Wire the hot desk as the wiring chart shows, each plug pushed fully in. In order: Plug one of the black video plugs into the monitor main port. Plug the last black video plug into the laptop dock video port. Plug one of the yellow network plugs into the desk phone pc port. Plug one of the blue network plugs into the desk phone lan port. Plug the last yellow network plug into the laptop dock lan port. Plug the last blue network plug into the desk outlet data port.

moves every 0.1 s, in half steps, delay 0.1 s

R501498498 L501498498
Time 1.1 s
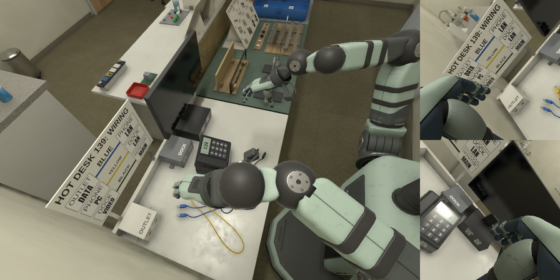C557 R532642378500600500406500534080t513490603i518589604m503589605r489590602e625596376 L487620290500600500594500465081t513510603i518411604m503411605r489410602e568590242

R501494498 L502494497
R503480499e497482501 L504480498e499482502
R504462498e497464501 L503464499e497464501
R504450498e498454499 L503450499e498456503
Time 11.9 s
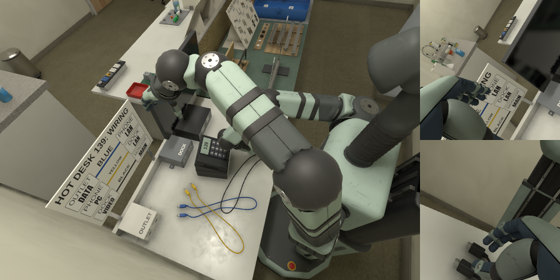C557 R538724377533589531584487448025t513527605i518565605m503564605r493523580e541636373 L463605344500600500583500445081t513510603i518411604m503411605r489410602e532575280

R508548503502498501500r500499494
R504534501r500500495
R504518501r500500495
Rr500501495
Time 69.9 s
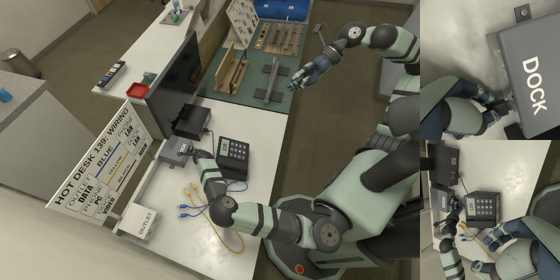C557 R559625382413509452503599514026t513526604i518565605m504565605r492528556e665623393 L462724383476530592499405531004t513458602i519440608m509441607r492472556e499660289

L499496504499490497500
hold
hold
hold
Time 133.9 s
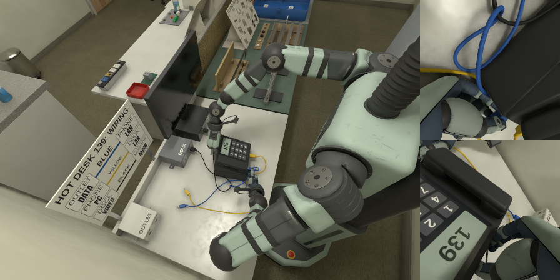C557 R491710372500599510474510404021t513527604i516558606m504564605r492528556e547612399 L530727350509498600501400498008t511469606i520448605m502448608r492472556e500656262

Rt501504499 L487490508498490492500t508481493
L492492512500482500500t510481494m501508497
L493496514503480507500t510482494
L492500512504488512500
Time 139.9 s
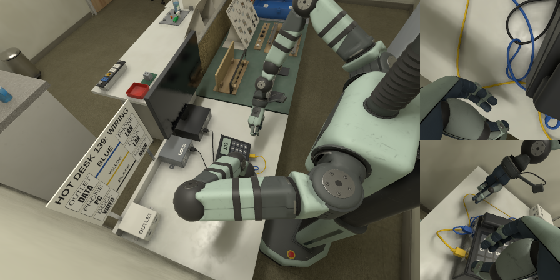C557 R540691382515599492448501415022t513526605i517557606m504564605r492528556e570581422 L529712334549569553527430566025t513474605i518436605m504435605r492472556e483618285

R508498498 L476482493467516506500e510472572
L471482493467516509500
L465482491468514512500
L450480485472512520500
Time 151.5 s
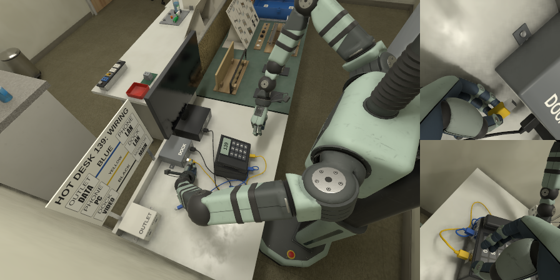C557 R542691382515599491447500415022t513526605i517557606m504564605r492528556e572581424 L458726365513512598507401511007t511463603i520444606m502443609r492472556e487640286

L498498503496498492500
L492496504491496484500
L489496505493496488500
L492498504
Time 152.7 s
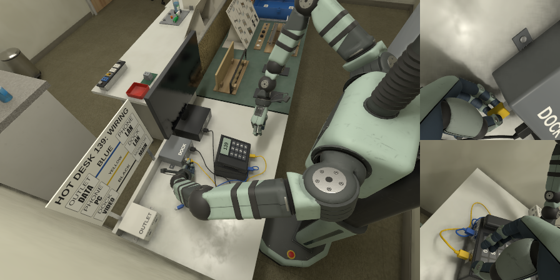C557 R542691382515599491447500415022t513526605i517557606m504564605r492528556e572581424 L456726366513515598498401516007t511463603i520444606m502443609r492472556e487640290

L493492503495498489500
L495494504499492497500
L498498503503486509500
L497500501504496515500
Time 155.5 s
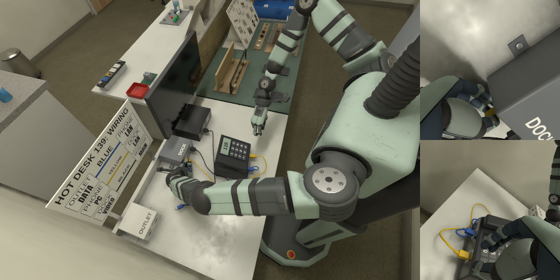C557 R542691382515599491447500415022t513526605i517557606m504564605r492528556e572582424 L452725368510517598492402518006t507461602i520443606m502441609r492472556e488641293

L490498500505506511500
L488496499501508503500
L496496499t512495498
L504496498501496503500t518493496
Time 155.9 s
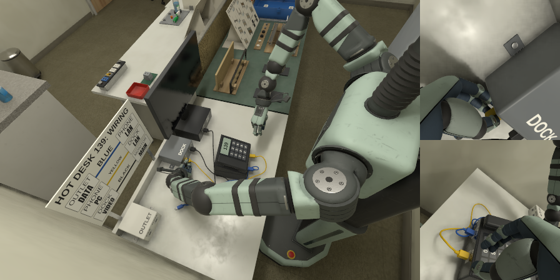C557 R542691382514599491447500415022t513526605i517557606m504564605r492528556e572582424 L452726367515516598497401517006t507462602i520443606m502442609r492472556e488643294

L507494497502494504500t522489493
L508492498t519480488
L507490497502498504500t510474485i498514495m501510496
L504492498t503474486
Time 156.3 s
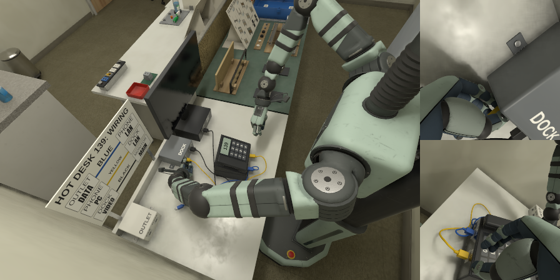C557 R542691382515598491447500415022t513526605i517557606m504564605r492528556e572581424 L453726367513516598498401516007t523466603i520446606m503447607r492472556e487641291

hold
hold
Lt498494497i500499499m500494500
Lt485518501i501490500m500490500
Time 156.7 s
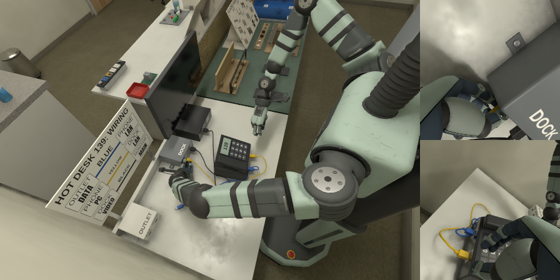C557 R542691382515599491447500415022t513526605i517557606m504564605r492528556e572581424 L453725367512515598499401516006t523464603i521445606m503446608r492472556e487640291

Lt484517500m500491500
Lt484519499i501490499m500490499
Lt498505500i499496499m500497499
Lt505496502i497500500m500500499
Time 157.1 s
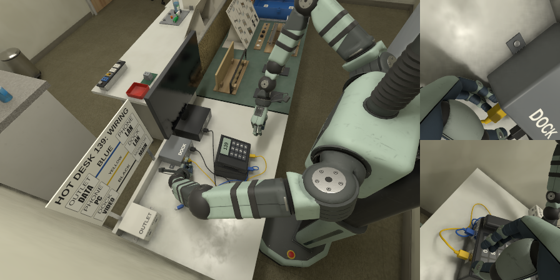C557 R542691382515599491447500415022t513526605i517557606m504564605r492528556e572581424 L453725367512515598499401515035t506481603i522433605m503434607r492472556e487640290

Lt507493502i497503500m501503499
Lt504494501m501502499
Lt502496500i499502500
Li499501500m500500499
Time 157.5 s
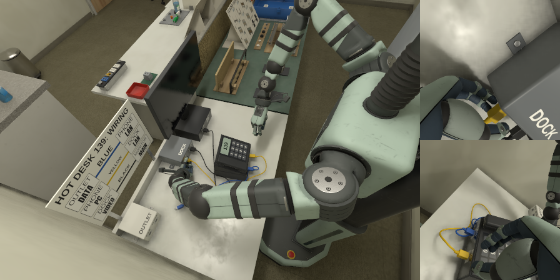C557 R542691382515599491447500415022t513526605i517557606m504564605r492528556e572581424 L453725367512515598499401515027t512475605i519435605m503436606r492472556e487640290

Lt500499500
hold
R501500498 L502498497
R503510485502498504500 L505494482
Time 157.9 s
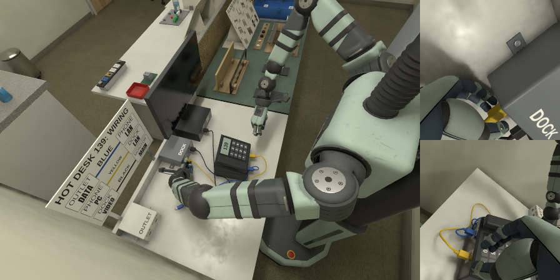C557 R542691382515599491447500415022t513526605i517557606m504564605r492528556e572581424 L453725367512515598499401515025t513474605i518436605m503436605r492472556e487640290

R501522469504494508500 L509490465
R501536452504494508500 L515484452
R499548441504494505500 L521478444
R497556440504494505500 L522478452
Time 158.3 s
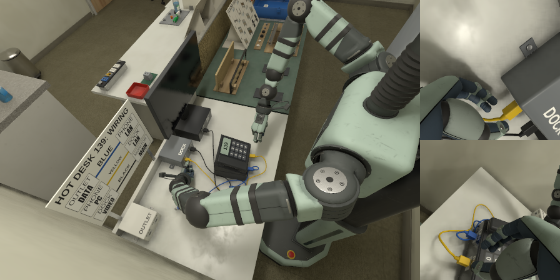C557 R542698374511599494450500414022t513526605i517557606m504564605r492528556e567585421 L456723359512515598499401515026t513474605i518436605m503436605r492472556e486637284

R495560446504496508500 L518482469
R492566461503496507500 L513490487
R491568474503496507500
R491558489
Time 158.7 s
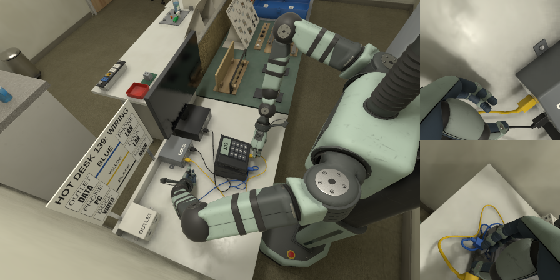C557 R540711364507600496453500412022t513526605i517557606m504564605r492528556e557598416 L459720353512515598499401515025t513474605i518436605m503436605r492472556e485632276

R492542497502498504500
R497522501
hold
R503500499
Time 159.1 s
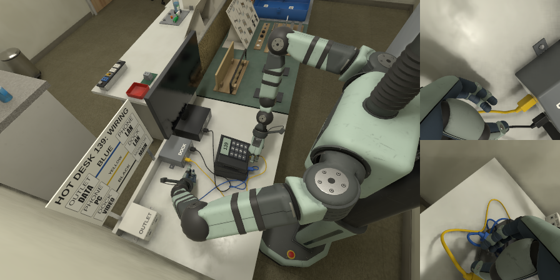C557 R538719363505600498454500411022t513526605i517557606m504564605r492528556e554608414 L459720353512515598499401515025t513474605i518436605m503436605r492472556e485632276

hold
L502498501
L497504508502502501500
L490512518502502504500
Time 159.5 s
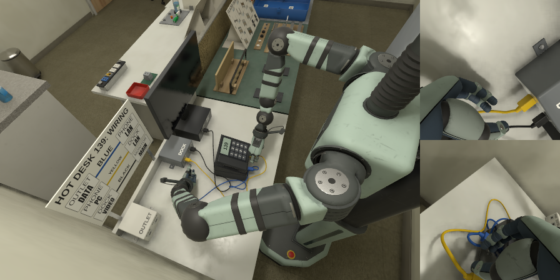C557 R538719363505600498454500411022t513526605i517557606m504564605r492528556e554608414 L458720353512515598499401515025t513474605i518436605m503436605r492472556e485632276

L488516528503502507500
L488518535503502507500
L490514539505502511500
L492508540507502512500
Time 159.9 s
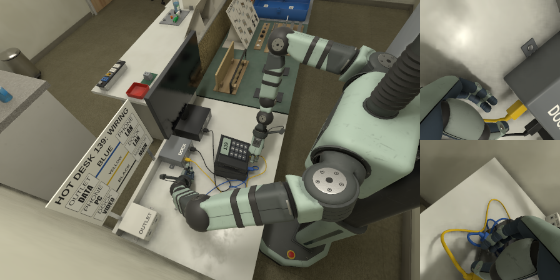C557 R538719363505600498454500411022t513526605i517557606m504564605r492528556e554608414 L455724360513513598503401513026t513474605i518436605m503436605r492472556e486637283

L496504534505502511500
L502502526504502508500
L503498514
hold
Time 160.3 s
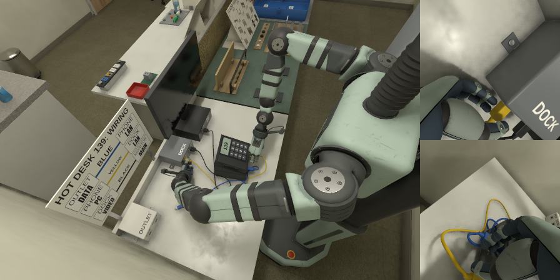C557 R538719363505600498454500411022t513526605i517557606m504564605r492528556e554608414 L454725366514510598510401509025t513474605i518436605m503436605r492472556e487641288

hold
hold
L503498499t502485497i500509501m500509501
Li501510500m499508502
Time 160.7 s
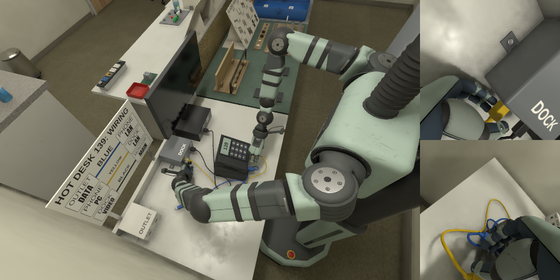C557 R538719363505600498454500411022t513526605i517557606m504564605r492528556e554608414 L454725367514510598510401509025t513474605i518436605m503436605r492472556e488642288

Li501511499m500509501
Lt501493498i500513498m500511499
Lt501489496i500514497m501512498
Lt501484493i499515496m500511497
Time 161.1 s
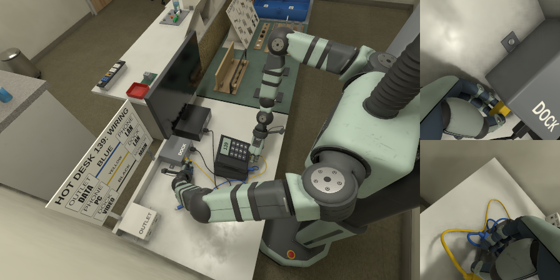C557 R538719363505600498454500411022t513526605i517557606m504564605r492528556e554608414 L454725366514510598510401509008t514465604i519443607m503445608r492472556e488642288

Lt501479489i499515495
Lt501477488
Lt500474486
Lt500472484
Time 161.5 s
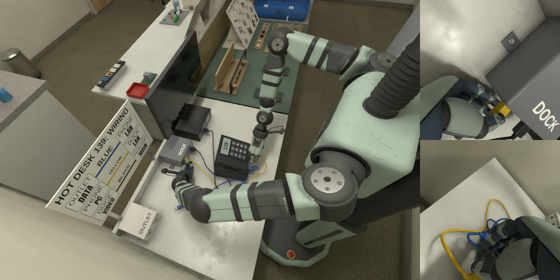C557 R538719363505600498454500411022t513526605i517557606m504564605r492528556e554608414 L454725367514510598510401509007t514464603i520443606m502445608r492472556e488642288

hold
hold
hold
L496496502498500499500
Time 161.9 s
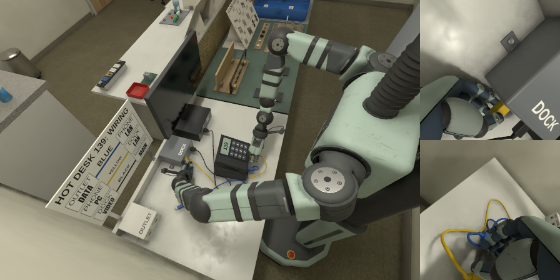C557 R538719363505600498454500411022t513526605i517557606m504564605r492528556e554608414 L454725367514510598510401509007t513462603i520441607m502443608r492472556e488642288

L492496504
L492496504500498500500
L494496506502496504500
L491498503503500507500
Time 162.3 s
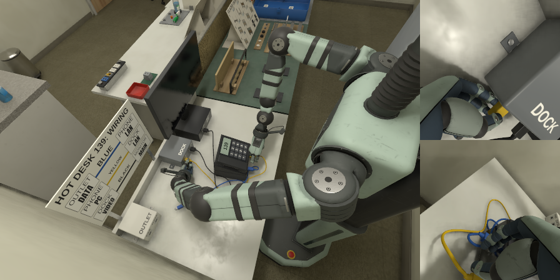C557 R538719363504600498454500411022t513526605i517557606m504564605r492528556e554608414 L454725367514511598509401510007t511461603i520441607m501442608r492472556e488642289

L486498500503508507500
L484494499500512500500
L484490499497508491500t506495498
L486486503495498487500t510493496
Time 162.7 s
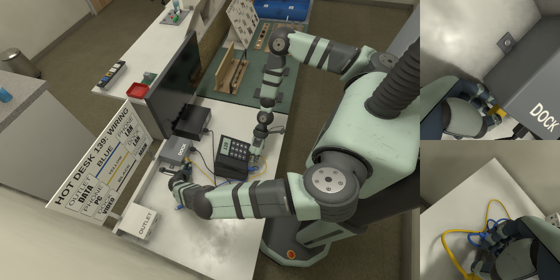C557 R538719363504600498454500411022t513526605i517557606m504564605r492528556e554608414 L453725367521511597509401509007t510461603i520441607m501442609r492472556e489644291

L491486506496488492500t513490494
L493486510499482502500t513485491
R503498499 L493490510503482509500t509481489
L492494509507492514500t504477487
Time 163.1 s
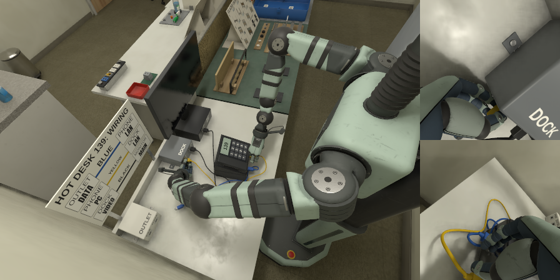C557 R538719363505600498454500411022t513526605i517557606m504564605r492528556e554608414 L453725367514513598502401513007t519463602i520443606m502444608r492472556e488642291

L489498505508500517500
L486496503505506511500
L487494501502508501500t492492498
L494494501t488489496
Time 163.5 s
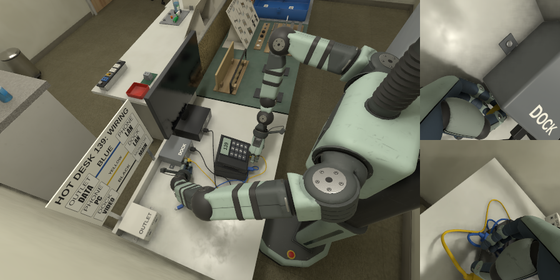C557 R538719363504600498454500411022t513526605i517557606m504564605r492528556e554608414 L453726367515511598509401510007t518463602i519443606m502445608r492472556e488643290

L504492498502496501500t486484494
L513490499502496504500t489479490
L514490497t494474487
L514492497501500503500t500472483
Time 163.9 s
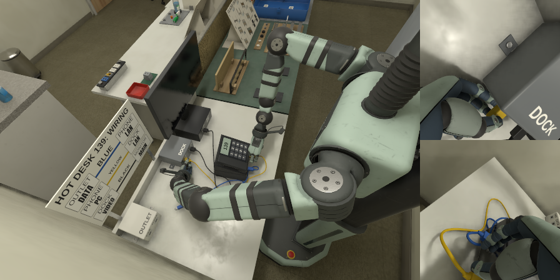C557 R538719363505600498454500411022t513526605i517557606m504564605r492528556e554608414 L453726367514511598509401510008t509464604i520443606m502444608r492472556e488642289

hold
hold
L511496498
Lt505509502i500501500m500497500
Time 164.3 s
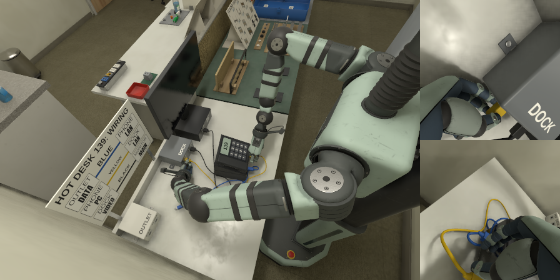C557 R538719363505600498454500411022t513526605i517557606m504564605r492528556e554608414 L453725367513511598511401510007t510460602i520439607m502441609r492472556e487641288

Lt509518502i500495500m500495500
Lt512518501i500494500m499494500
Lt505513500i500495499m500496500
Lt497500500i500499500m500501500
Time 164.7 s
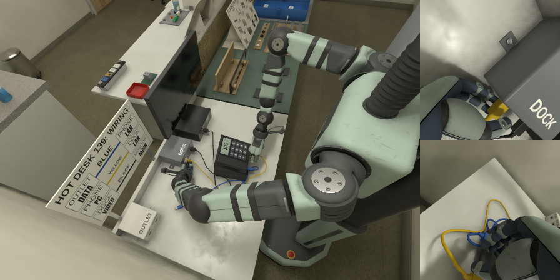C557 R538719363504600498454500411022t513526605i517557606m504564605r492528556e554608414 L454724367514511598511401509028t520476604i520434607m501436609r492472556e487641288

Lt493496500i499502499m501501498
Lt494495500i498502499
Lt497498500m501499497
Lt498500500
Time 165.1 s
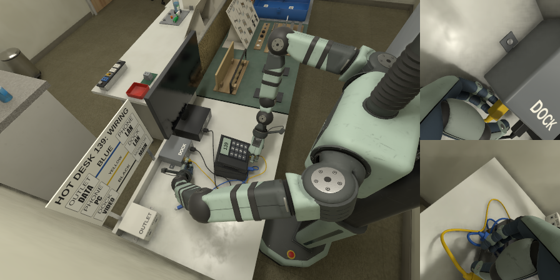C557 R538719363505600498454500411022t513526605i517557606m504564605r492528556e554608414 L454725367514511598510401509024t514473604i519436606m502437607r492472556e487641288

Li499500500m501499499
hold
L503498499
hold
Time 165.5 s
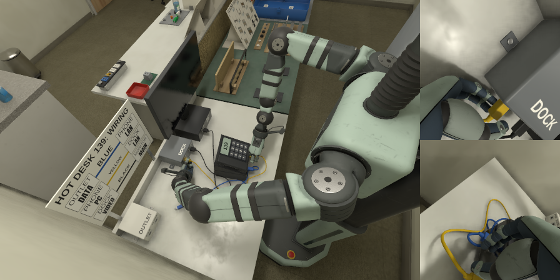C557 R538719363505600498454500411022t513526605i517557606m504564605r492528556e554608414 L454725367514511598510401509025t513474604i518435605m503436605r492472556e487641288

L503498495
L503494473
L504482455499502502500
L509448458494514506500
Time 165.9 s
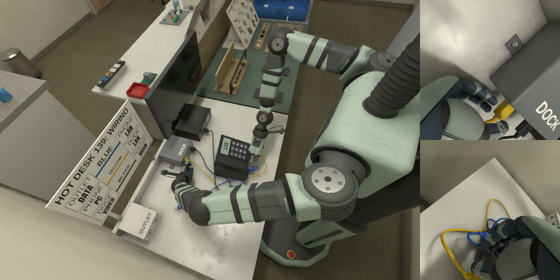C557 R538719363505600498454500411022t513526605i517557606m504564605r492528556e554608414 L455724363514511598510401510025t513474604i518436605m503436605r492472556e487640286

L515416471489524509500
L526400486486528510500
L539398495486526510500
L550400500487524508500
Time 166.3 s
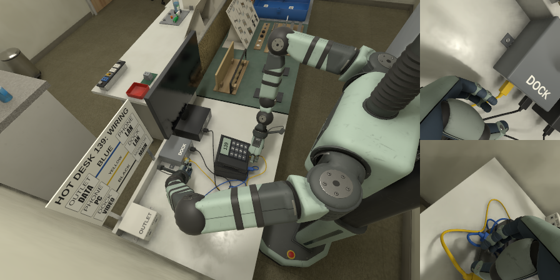C557 R538719363505600498454500411022t513526605i517557606m504564605r492528556e554608414 L459707357528520594519403515025t513474604i518436605m503436605r492472556e484623279

R502500501 L557404502490524508500e507416478
R494508501 L562408505490522508500
R488516504 L565412508490520508500
R484514506 L570416511490520508500
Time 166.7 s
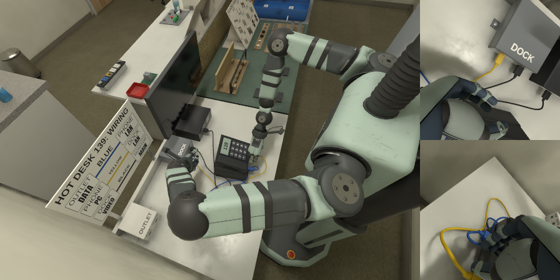C557 R537720363505600498454500411022t513526605i517557606m504564605r492528556e554608414 L471688357541529586527406519025t513474604i518436605m503436605r492472556e485604274

R481506507 L576420513488520507500
R482502505 L578422514488520507500
R476500508m498502500 L579424515490520508500
R464500510m495505501 L578430517490518508500
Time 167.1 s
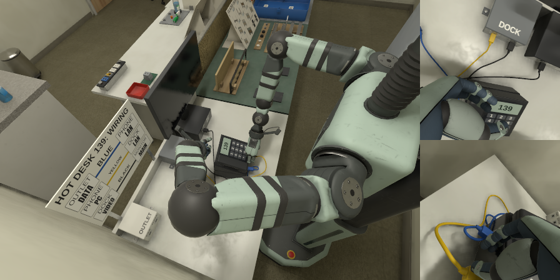C557 R534722364505600497455500411021t513526605i517557606m506562605r492528556e553610413 L487671360551538577536409522025t513474604i518436605m503436605r492472556e489589273

R453500512m495507501 L578432517491518506500
R448500516m494508501 L578434517491520506500
R447500517m494506500 L583434517490520508500
R450498517m494502500 L584436518489520509500
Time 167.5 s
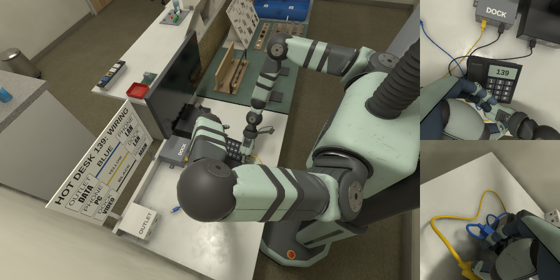C557 R527722365505600497456500410024t513526605i517557606m504568606r492528556e553611412 L505657363558547567544413522025t513474604i518436605m503436605r492472556e495576277

R453498516m495497500 L587436518486522510500
R459498514m496493499 L584438518485526512500
R467498514m497490498 L580444518485528512500
R476498510m498491498 L564454516484530513500
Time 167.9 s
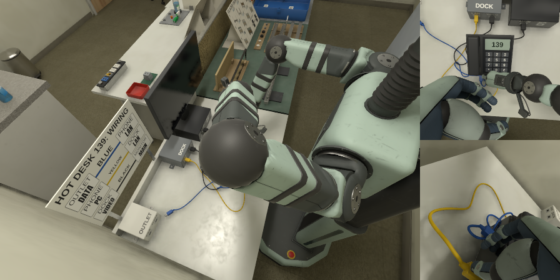C557 R519722367505600497456500410022t513526605i517557606m502564605r492528556e552612411 L523644366564558550555420523025t513474604i518436605m503436605r492472556e505563284

Rm499495498 L544466513484528513500
Rm500501500 L525480510488524511500
Rm501507501 L511490505493518507500
Rm502513502 L504496501495510504500
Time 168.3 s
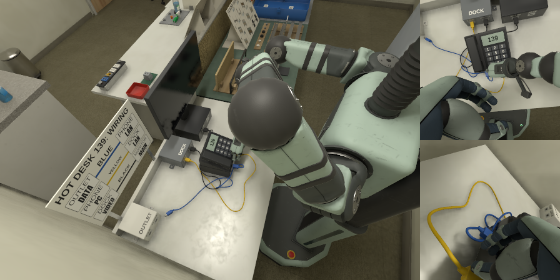C557 R518722367505600497456500410020t513526605i517557606m503559604r492528556e551613410 L532638368566568531566427519025t513474604i518436605m503436605r492472556e516555293

Rm502515502 L501498498
Rm500516502
Rm497514501
Rm494507501
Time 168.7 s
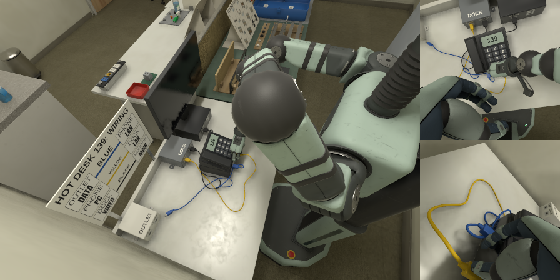C557 R518722368505600498455500411025t513526605i517557606m506571606r492528556e552613411 L532638368566569528567428519025t513474604i518436605m503436605r492472556e517554295

Rm494502500
L501500496
L498500496
hold
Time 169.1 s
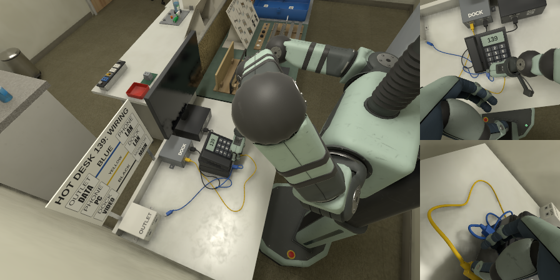C557 R518722368505600498455500411026t513526605i517557606m503572607r492528556e552613411 L532638368566569528567428519025t513474604i518436605m503436605r492472556e517554295

hold
L501500498
hold
R500494500499506502500
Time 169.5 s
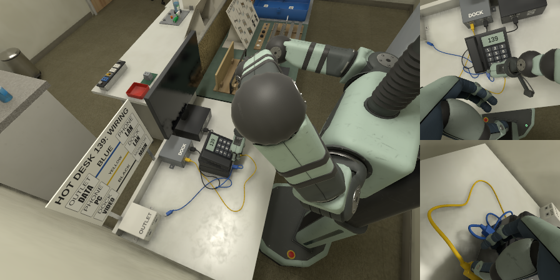C557 R518722368505600498455500411026t513526605i517557606m503572607r492528556e552613410 L531638367566569528567428519025t513474604i518436605m503436605r492472556e517554294

R512490501499510502500
R520480506500520500500
R519468515500530500500m497502500
R517462521497534501500m497502500
